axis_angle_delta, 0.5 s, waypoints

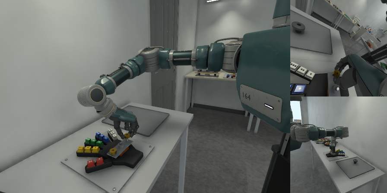R 475 -142 80, -3 -2 -100, -87 -49 4, 17, tips 15 29 124, 24 62 125, 7 62 125, -10 43 56, -22 42 51. Base. Camera 385 355 407, 2 -95 -31, -100 -1 -3

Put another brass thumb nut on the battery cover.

position: 0.1 0.1 -1.3; rotation: 0.05 0.00 -1.00 0.9; gripper: 0.3; thumb: 0.2 1.5 -0.4; index: -0.2 -0.8 -0.3; middle: 0.0 -0.7 -0.3; ring: 0.0 0.0 0.0; little: 0.1 -0.1 0.1
base: 0.0 0.0 0.1
